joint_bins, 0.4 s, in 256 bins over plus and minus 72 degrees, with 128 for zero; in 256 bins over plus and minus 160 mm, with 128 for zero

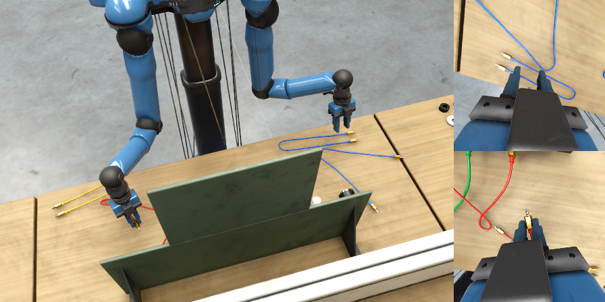R joints 28 7 108 12 -102 -43, 486 -378 131, 28 8 -96, 33 -95 2, 15. L joints 59 -4 122 12 -107 -44, 297 490 133, 26 4 -96, 18 -98 0, 37. Torso joints 833. Base. Camera 1206 -140 1473, -57 10 -82, 24 97 -6

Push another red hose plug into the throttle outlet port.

118 132 112 121 148 163 1 128 128 128 128 128 128 102 128 128 128 128
